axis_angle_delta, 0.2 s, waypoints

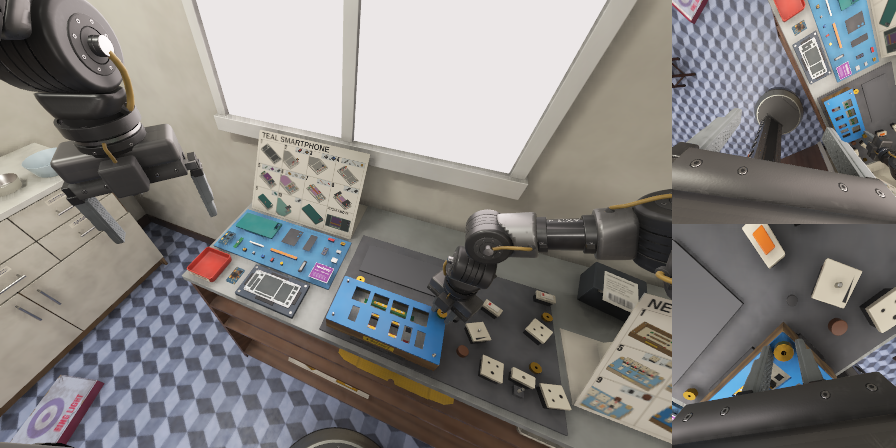R 457 -251 874, 0 0 -100, -78 -63 0, 31. L 380 259 1267, 0 0 -100, 48 -88 0, 110. Base. Camera 130 5 1535, 69 4 -72, 6 -100 0

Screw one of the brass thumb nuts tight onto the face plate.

right position: 0.0 0.0 0.0; rotation: 0.00 0.00 1.00 33.0
left position: 0.0 0.0 0.0
base: 0.0 0.0 0.0
